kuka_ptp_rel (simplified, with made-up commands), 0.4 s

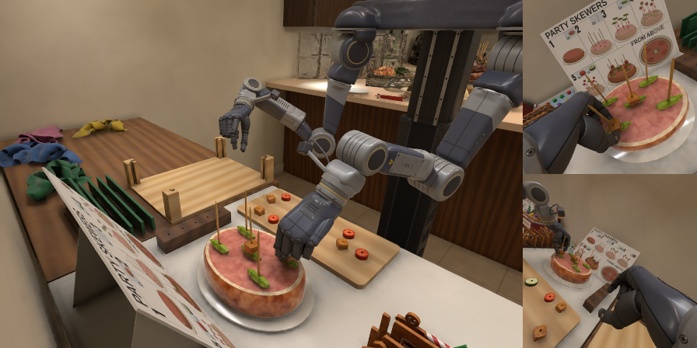R joints 37 17 16 103 61 -100 -48, 440 -329 184, 32 38 -87, 84 30 44, 21, tips 15 22 125, 15 72 125, 7 43 74, -10 40 66, -22 39 59. L joints -25 34 13 76 -5 -70 16, 603 23 98, 0 -22 -98, -100 0 0, 10, tips 16 -28 124, 16 -63 126, 7 -44 66, -10 -42 59, -21 -41 53. Torso joints 619. Base. Camera 965 328 489, -62 -66 -43, -73 68 1

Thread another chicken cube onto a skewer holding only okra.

R: GRIP(20.6)
L: PTP_REL {A1 0.07, A2 -0.09, A3 0.03, A4 0.18, A5 0.07, A6 -0.10, A7 -0.11}
L: GRIP(8.1)
L: SET_thumb({thumb_x -1.8, thumb_y 6.0, thumb_z 1.2})
L: SET_index({index_x -0.7, index_y -5.0, index_z 1.5})
